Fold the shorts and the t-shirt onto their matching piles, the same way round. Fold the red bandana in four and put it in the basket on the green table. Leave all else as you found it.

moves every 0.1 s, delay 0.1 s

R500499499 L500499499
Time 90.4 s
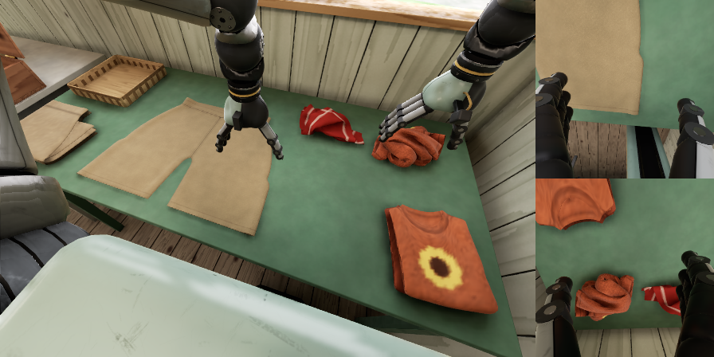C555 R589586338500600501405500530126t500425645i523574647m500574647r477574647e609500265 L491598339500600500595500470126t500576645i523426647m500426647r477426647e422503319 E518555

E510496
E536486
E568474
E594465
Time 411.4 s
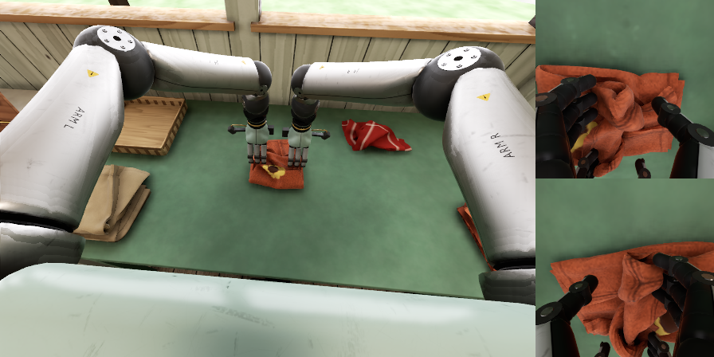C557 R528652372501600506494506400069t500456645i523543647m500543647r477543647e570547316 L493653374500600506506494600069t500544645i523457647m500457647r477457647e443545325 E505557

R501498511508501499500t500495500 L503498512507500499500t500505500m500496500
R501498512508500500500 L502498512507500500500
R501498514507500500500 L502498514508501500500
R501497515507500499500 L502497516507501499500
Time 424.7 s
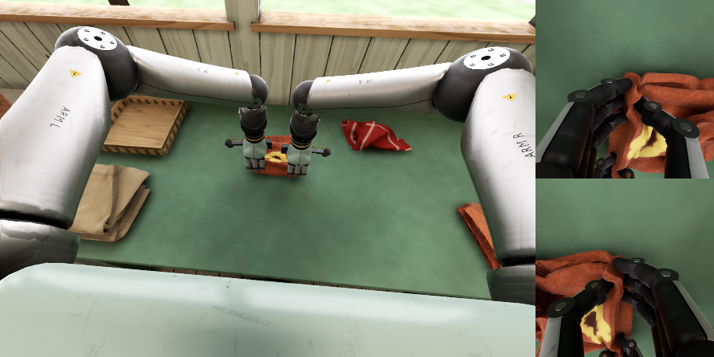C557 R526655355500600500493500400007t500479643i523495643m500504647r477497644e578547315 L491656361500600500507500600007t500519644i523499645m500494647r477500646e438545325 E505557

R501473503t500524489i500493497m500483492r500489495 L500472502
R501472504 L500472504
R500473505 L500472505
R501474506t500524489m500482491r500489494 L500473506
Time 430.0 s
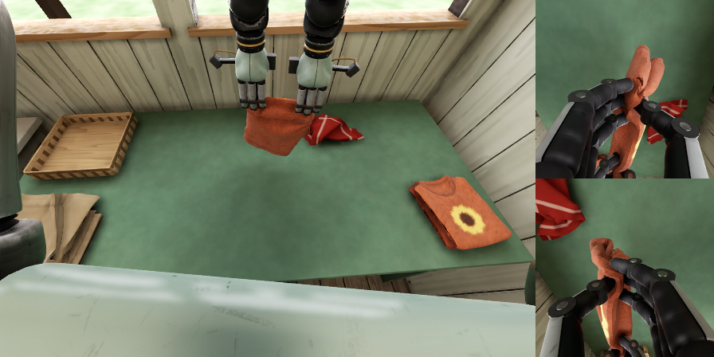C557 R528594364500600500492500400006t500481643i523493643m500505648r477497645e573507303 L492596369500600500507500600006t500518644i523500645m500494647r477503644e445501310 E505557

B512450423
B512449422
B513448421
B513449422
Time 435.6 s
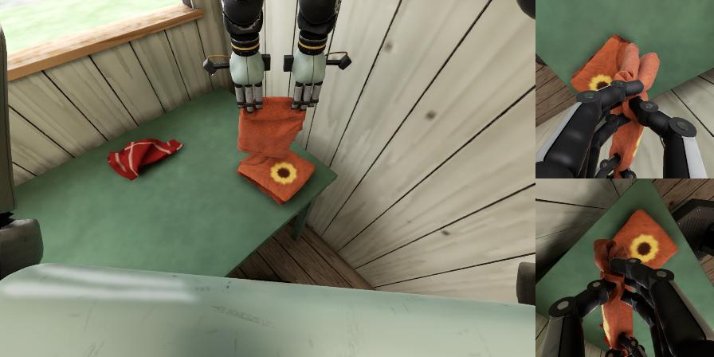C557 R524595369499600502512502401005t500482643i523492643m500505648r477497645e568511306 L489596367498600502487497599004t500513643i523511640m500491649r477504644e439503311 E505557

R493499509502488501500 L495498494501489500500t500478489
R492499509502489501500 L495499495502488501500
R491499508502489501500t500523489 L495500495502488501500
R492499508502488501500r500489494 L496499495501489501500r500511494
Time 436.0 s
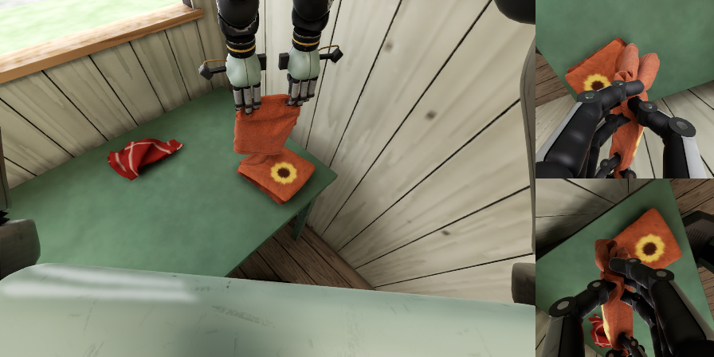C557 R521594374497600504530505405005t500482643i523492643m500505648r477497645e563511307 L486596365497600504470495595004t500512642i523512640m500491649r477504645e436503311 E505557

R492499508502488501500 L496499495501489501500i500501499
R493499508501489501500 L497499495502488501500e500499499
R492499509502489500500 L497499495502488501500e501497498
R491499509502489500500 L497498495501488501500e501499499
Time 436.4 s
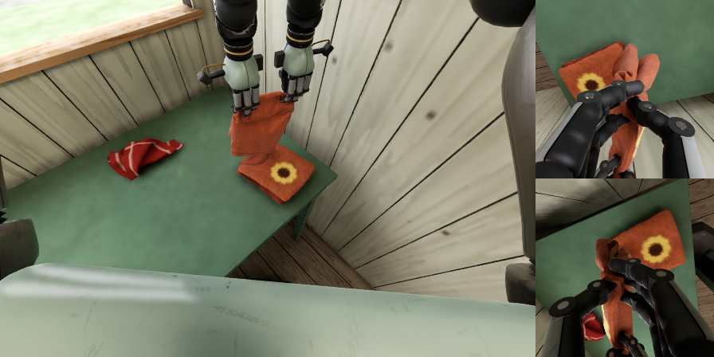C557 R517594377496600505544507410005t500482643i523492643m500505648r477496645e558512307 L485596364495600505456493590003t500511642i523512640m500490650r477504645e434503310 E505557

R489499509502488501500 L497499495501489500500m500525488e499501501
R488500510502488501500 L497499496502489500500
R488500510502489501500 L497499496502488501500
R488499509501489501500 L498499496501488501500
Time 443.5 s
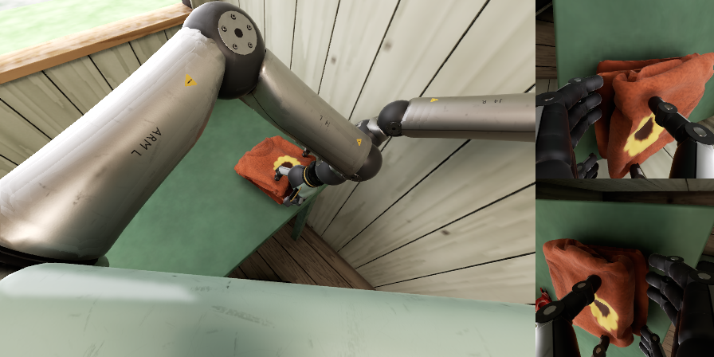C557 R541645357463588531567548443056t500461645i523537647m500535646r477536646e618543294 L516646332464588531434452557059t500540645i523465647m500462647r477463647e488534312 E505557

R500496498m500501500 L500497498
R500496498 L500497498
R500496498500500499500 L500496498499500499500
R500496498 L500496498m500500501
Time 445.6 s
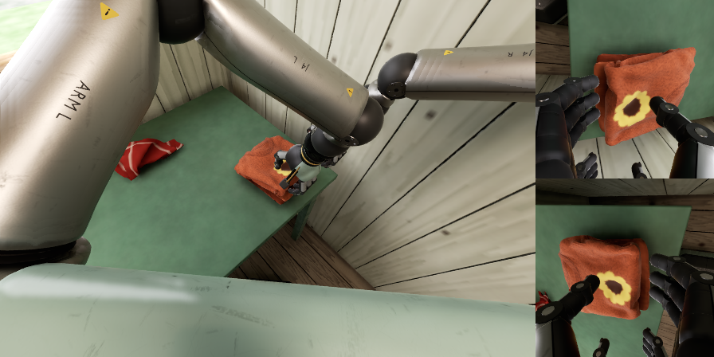C557 R542628357474594524569535437060t500460645i523538646m500538646r477538647e613529296 L517629332474594524431465564061t500540645i523462647m500462647r477462646e475517312 E505557

R498482498496514498500 L490481505497514499500
R497482498497514498500 L488481506496515499500
R497483498497515498500 L484482508497514499500
R497484498497515498500e489488503 L483484509497514499500
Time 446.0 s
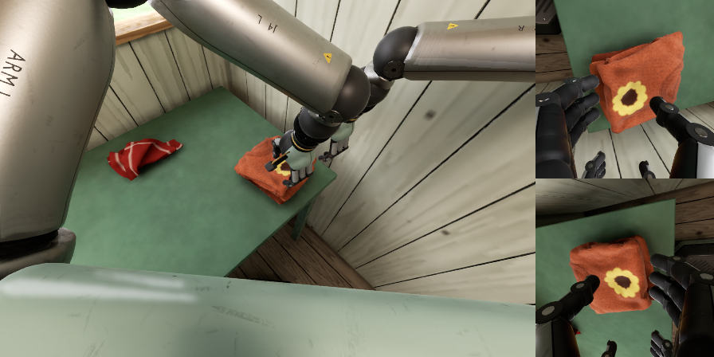C557 R541619356482596523554529421060t500460645i523538646m500538646r477538647e609524296 L513619334482596523447471579061t500540645i523462647m500462647r477462646e464509312 E505557

R497485498497514498500 L481484511497514498500e467492502
R497487497497514498500 L479485512497514498500e465495502
R496487497497514499500 L477487513497514499500
R497488496497515499500 L475488514497515499500
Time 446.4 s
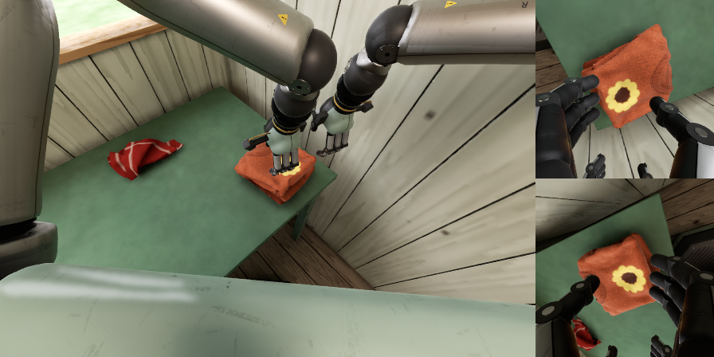C557 R540613356489597522536524410060t500460645i523538646m500538646r477538647e605519298 L505613339489597522464476590061t500540645i523462647m500462647r477462646e451505312 E505557

R497489496497515498500 L473489516497515499500
R497491496497514498500 L471490518497514499500
R496493496497514498500 L469492519497514498500
R497494495497514499500 L469494519497514498500
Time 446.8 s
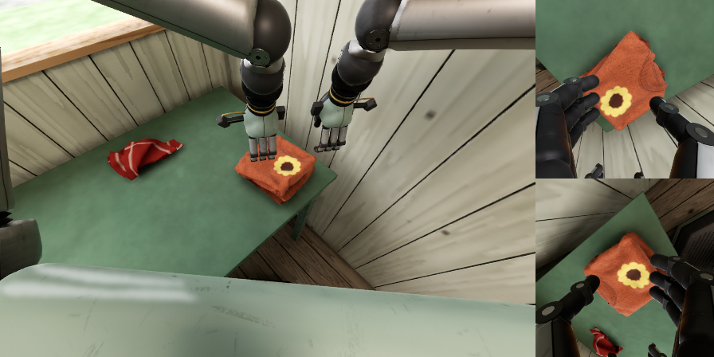C557 R540608354495598519515519403060t500460645i523538646m500538646r477538647e601517299 L494608346494598519484480597061t500540645i523462647m500462647r477462646e436502311 E505557

R497495495497513499500 L471495518498513499500e475500495
R498497496498510499500 L476496515498511499500e482500495
R499499497499507499500 L482498511498508499500e486504499
R500499497499505499500 L487499508499505500500e489507501
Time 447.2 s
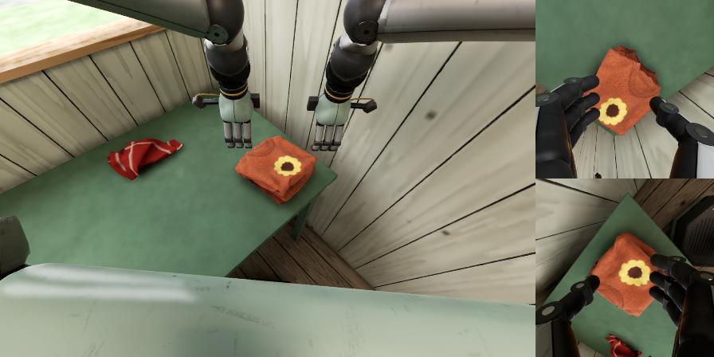C557 R539607353500599516499516401060t500460645i523538646m500538646r477538647e597516300 L483607353499599516501484599061t500540645i523462647m500462647r477462646e424502308 E505557

L493499504e495505502
R500499499500501500500
hold
hold
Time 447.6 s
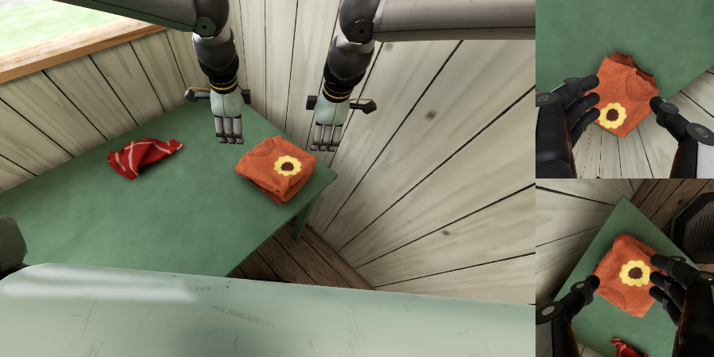C557 R539607352502599514493514401060t500460645i523538646m500538646r477538647e596516301 L478606357501599514507485599061t500540645i523462647m500462647r477462646e420504308 E505557

hold
hold
B502500506
B504500516
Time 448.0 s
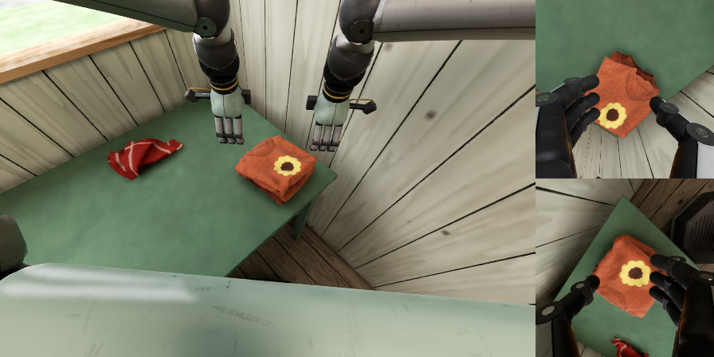C557 R539607352502599514492515401060t500460645i523538646m500538646r477538647e596516301 L479607357500599515507485599061t500540645i523462647m500462647r477462646e420504308 E505557

B507500527
B510500538
B514500548
B516500557
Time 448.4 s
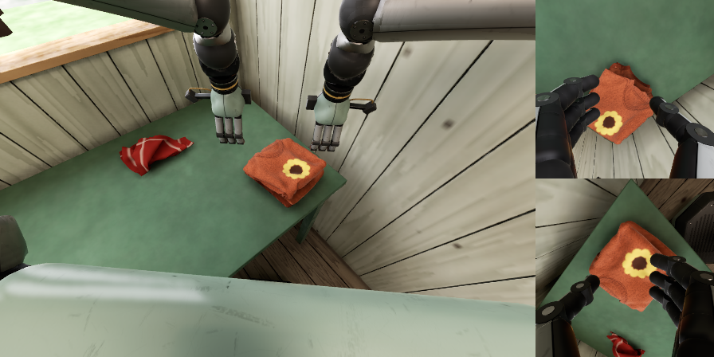C557 R539607352501599515492515401060t500460645i523538646m500538646r477538647e594516304 L478606357500599515507485599061t500540645i523462647m500462647r477462646e419504308 E505557

B518500565
B519501570
B520501574
B521501578
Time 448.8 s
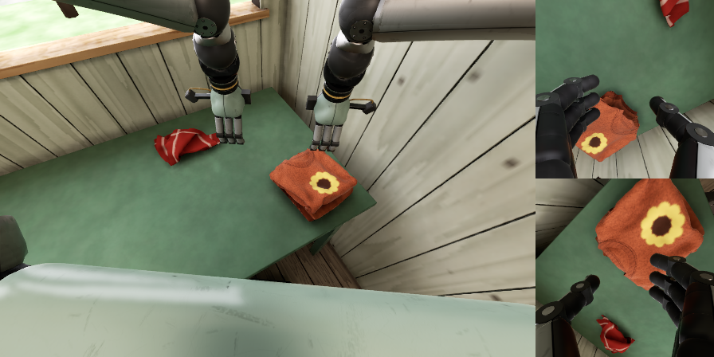C557 R538607352501599514492514401060t500460645i523538646m500538646r477538647e596516301 L478607357500599514507486599061t500540645i523462647m500462647r477462646e420504308 E505557

B521501579
B521501579
B520500575
L500499498 B519500569
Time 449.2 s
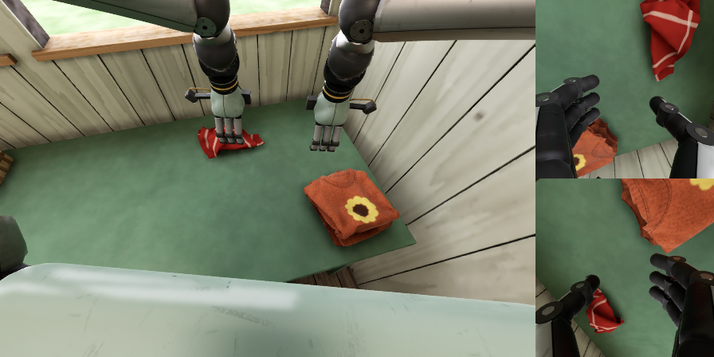C557 R539607352501599514492514401060t500460645i523538646m500538646r477538647e596516301 L478607357500599515507485599061t500540645i523462647m500462647r477462646e420504308 E505557

B518501564
B515501556
B513500548
B510500539
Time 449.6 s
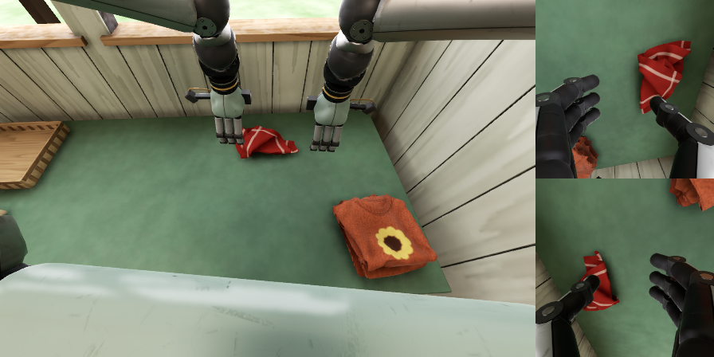C557 R539607352502599514492514401060t500460645i523538646m500538646r477538647e596516300 L479607356501599515507485599061t500540645i523462647m500462647r477462646e420504308 E505557

B508500529
B504500516
hold
hold
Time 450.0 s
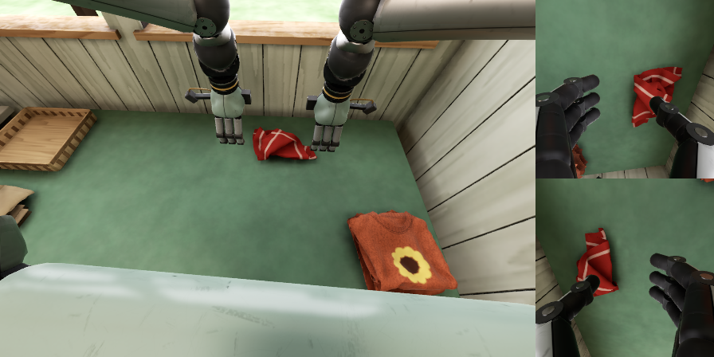C557 R539607352502599514492514401060t500460645i523538646m500538646r477538647e596516300 L479607356501599515507485599061t500540645i523462647m500462647r477462646e421504308 E505557

L501499501501503499500t500499500i500501500m500501500r500501500 B500500500
L500500505502506498500t500496500i500504500m500504500r500504500
L499501509503509497500t500492500i500508500m500508500r500508500
L500501511504512496500t500489500i500510500m500510500r500510500e487510502
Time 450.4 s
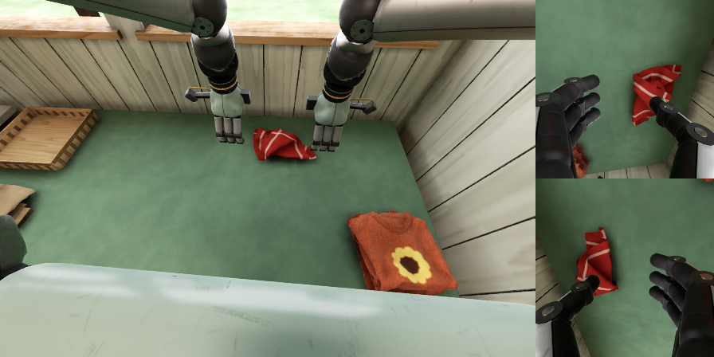C557 R539607352501599515492515401060t500460645i523538646m500538646r477538647e596516301 L479607358503599516512484598059t500539645i523463647m500462647r477462646e419504308 E505557

L500501512505514495500t500497500i500502500m500502500r500502500e481516503
L500502513506515495500t500487498i500506499m500507499r500506499
L500505514506516495500t500498500i500502500m500503500r500502500
L501505514506517494500i500501500m500501500r500501500
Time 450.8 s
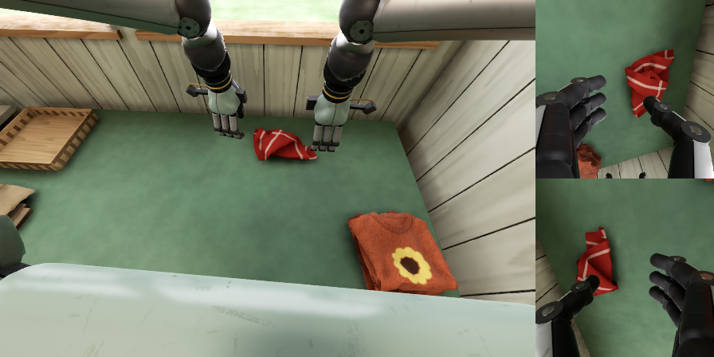C557 R539607352502599514492515401060t500460645i523538646m500538646r477538647e596516301 L479608363512597521529476593045t500531645i523469647m500469647r477469646e412509308 E505557

L501506515506517494500t500491498i500506499m500506499r500506499e483519502
L501507515506516494500t500499500i500501500m500502500r500501500e483523503
L502508515506516494500t500498500i500501500e487521503
L502508515506516494500t500503501i500500501r500500501
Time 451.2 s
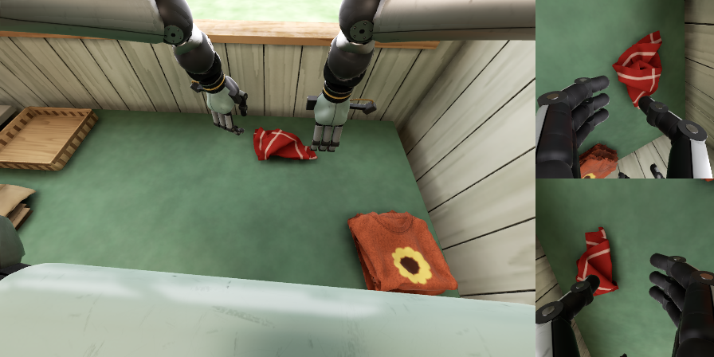C557 R539607352501599515492515401060t500460645i523538646m500538646r477538647e596516301 L480611370526594524549466580032t500525644i523474646m500475646r477474646e405516309 E505557

L502509514506516495500
L503509514506516495500i500501500
L503510515506517494500e495520505
L502511515506516494500e495525506
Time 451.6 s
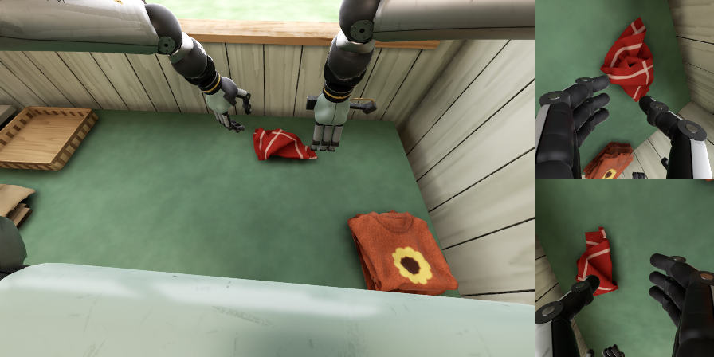C557 R539606352502599515492515401060t500460645i523538646m500538646r477538647e596516301 L481615377539589524564455563035t500527645i523474647m500474647r477473647e402522310 E505557

L502512515506516494500
L503512515506516494500
L504511515506516495500
L504512515506516495500
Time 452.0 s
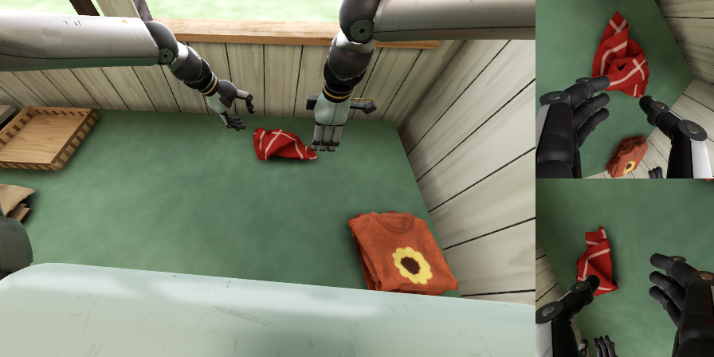C557 R539606352502599515492515401060t500460645i523538646m500538646r477538647e596516301 L482620384552583520572445542036t500527645i523474647m500474647r477474647e401531312 E505557

L507513514506516494500
L511516515506516494500
L515518515506516495500
L518520514505515495500
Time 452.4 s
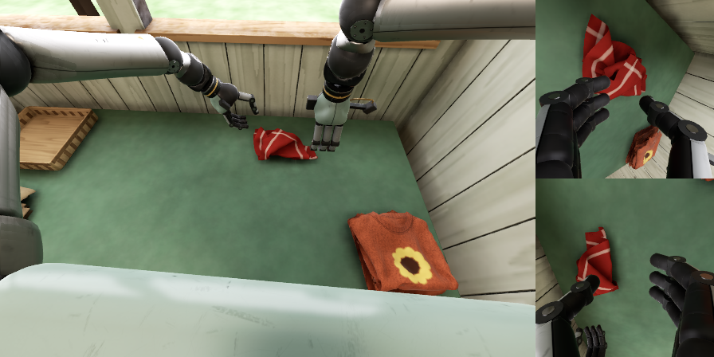C557 R539606352502599515492515401060t500460645i523538646m500538646r477538647e596515301 L485627391562577512575436518036t500527645i523474647m500474647r477474647e407539317 E505557

L518519512505514495500
L516517510505511496500
L512512507503508497500
L508507504502506498500
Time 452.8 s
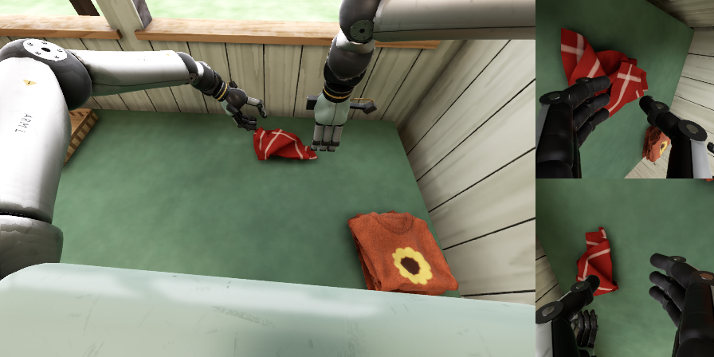C557 R539607352502599514492515401060t500460645i523538646m500538646r477538647e596515300 L492635397569572504572431498036t500527645i523474647m500474647r477474647e419549322 E505557

L504502501
L501500499
L500499499
hold
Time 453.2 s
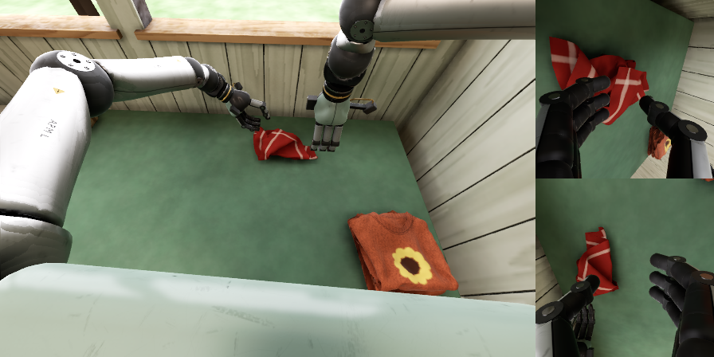C557 R539606352502599515492515401060t500460645i523538646m500538646r477538647e596515301 L495638398570571501571430493036t500527645i523474647m500474647r477474647e424553323 E505557

hold
L501501499
L502503499
L503506499
L504507499
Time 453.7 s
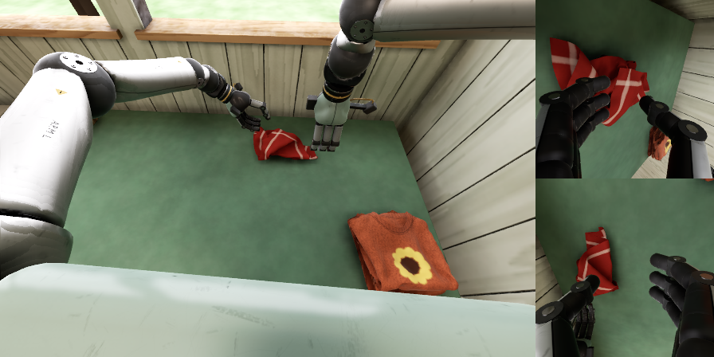C557 R539606352502599514492515401060t500460645i523538646m500538646r477538647e596515301 L495638399570571501571430493036t500527645i523474647m500474647r477474647e424553324 E505557

L505508500
L506509501
L507510500
L508509500
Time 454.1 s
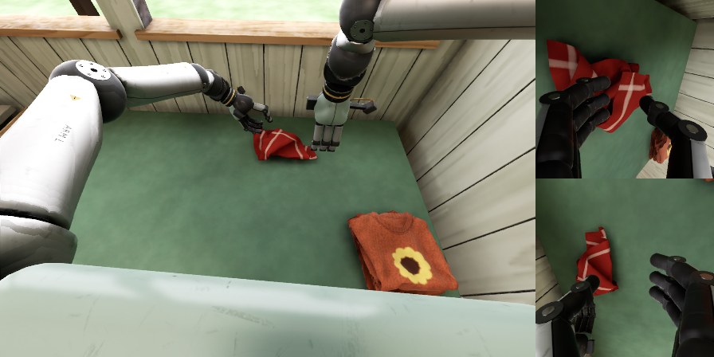C557 R539606352502599514492515401060t500460645i523538646m500538646r477538647e596515301 L497643399570571501571430493036t500527645i523474647m500474647r477474647e428557324 E505557

L508508499
L508508499
L507508500
L508508499
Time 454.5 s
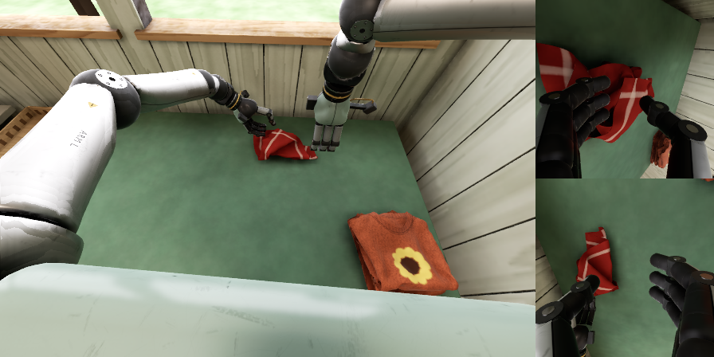C557 R539606352502599514492515401060t500460645i523538646m500538646r477538647e596515301 L500647400570571501571430493036t500527645i523474647m500474647r477474647e432561324 E505557

L508508500
L508508500
L509507499
L510505499
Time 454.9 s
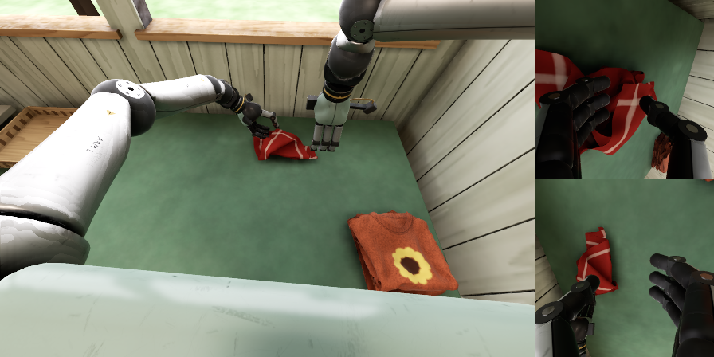C557 R539606352502599515492515401060t500460645i523538646m500538646r477538647e596515301 L504651400570571501571430493036t500527645i523474647m500474647r477474647e437565324 E505557

L509503498
L508501498
L506499498
L504499497
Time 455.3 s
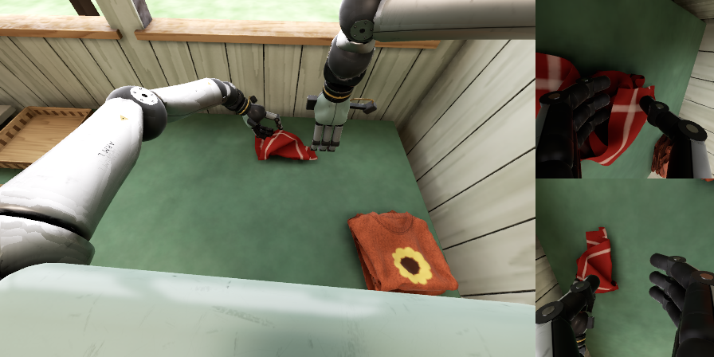C557 R539606352502599514492515401060t500460645i523538646m500538646r477538647e596515301 L508653400570571501571430493036t500527645i523474647m500474647r477474647e441568324 E505557

hold
hold
hold
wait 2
L500498497
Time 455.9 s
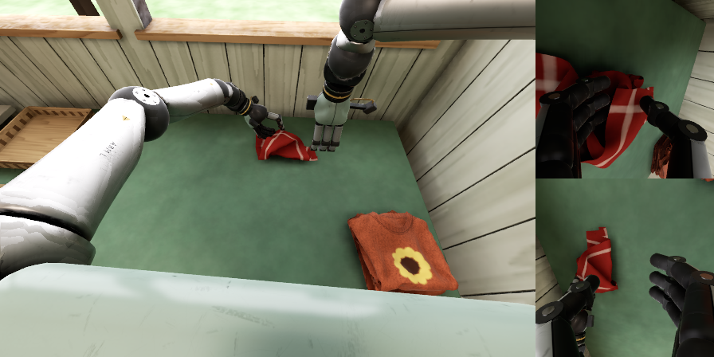C557 R539606352501599514492515401060t500460645i523538646m500538646r477538647e596515301 L509653400570571501571430493036t500527645i523474647m500474647r477474647e441568324 E505557

hold
hold
hold
L503499498t500497500i500503500m500504500r500504500
L506500497t500495500i500505500m500505500r500505500
